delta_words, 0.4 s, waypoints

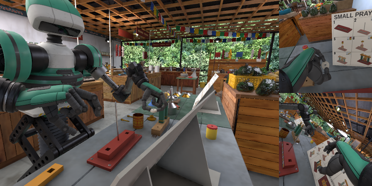R -138 139 345, 53 81 26, 73 -59 34, 56, tips 15 12 124, 24 82 125, 6 83 125, -10 40 66, -21 39 60. L 61 191 567, -8 88 -46, -98 2 19, 12, tips 18 -28 107, 18 -64 108, 7 -45 62, -10 -42 56, -22 -42 51. Base. Camera 336, 0 19 98, 100 -1 0

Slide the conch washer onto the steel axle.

R right 0 open 1t500499500i500500500m500500500r500500500l500500500 L left 104 up 64 near 17 cw 25 close 12t500497498i501506497m500500500r500500500l500500500 B500500500
